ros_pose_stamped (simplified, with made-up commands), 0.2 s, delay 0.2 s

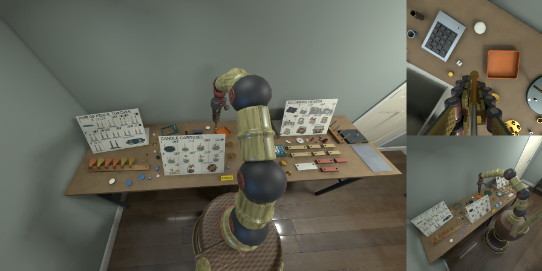R 656 -178 235, 0 1 -100, 24 -97 -1, 11. Base. Camera 49 162 937, 57 -22 -79, -36 -93 0
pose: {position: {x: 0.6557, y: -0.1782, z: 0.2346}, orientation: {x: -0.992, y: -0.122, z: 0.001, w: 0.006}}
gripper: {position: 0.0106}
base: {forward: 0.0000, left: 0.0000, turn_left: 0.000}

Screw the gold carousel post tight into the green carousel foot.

pose: {position: {x: 0.6352, y: -0.2956, z: 0.2401}, orientation: {x: -0.995, y: -0.103, z: 0.004, w: 0.002}}
gripper: {position: 0.0003}
base: {forward: 0.0002, left: -0.0001, turn_left: 0.000}
